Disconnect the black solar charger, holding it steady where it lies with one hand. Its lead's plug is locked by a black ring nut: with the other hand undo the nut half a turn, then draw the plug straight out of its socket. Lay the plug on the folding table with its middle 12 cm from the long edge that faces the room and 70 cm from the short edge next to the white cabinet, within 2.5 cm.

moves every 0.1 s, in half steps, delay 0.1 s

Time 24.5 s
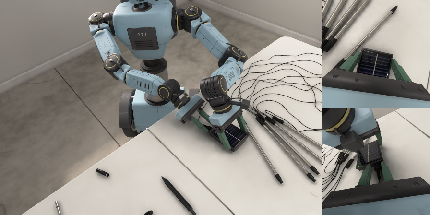C547 R522687391568542439428518433029e426665471 L542687376534586463427500432087e553664460

R500500500521500476500
R500498500515500485500
R498502500510500492484
hold
hold
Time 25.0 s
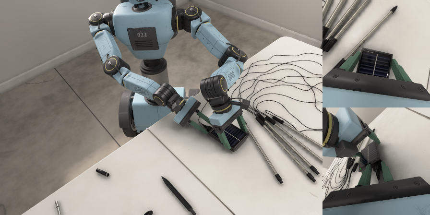C547 R521687391575539446434542438024e426668472 L542687376534586463427500432087e553664460

hold
R502500500498500502500
R502500500493500507500
R502498500487500514500
R502498502479500522500
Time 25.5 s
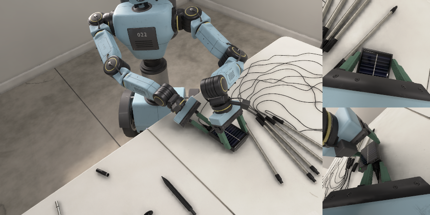C547 R521687391574539445433539437021e426668472 L542687376534586463427500432087e553664460

R504498503474500528500
R504498503475498526500
R504498503479498522500
R502498502485500515500
R502498502492500509500
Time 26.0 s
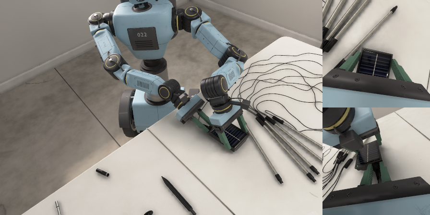C547 R522687391565542437427510432021e427665471 L542687376534587463427500432087e553664460

hold
hold
hold
R502500500500498498510
R502500500500498498508
hold
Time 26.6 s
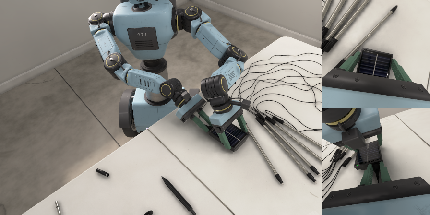C547 R522687391563543435427504432022e427664471 L542687376534587464427500432087e553664460

hold
R498500500503500496500
R498500500510500490500
R498502498518500481500
R498502498523500474500
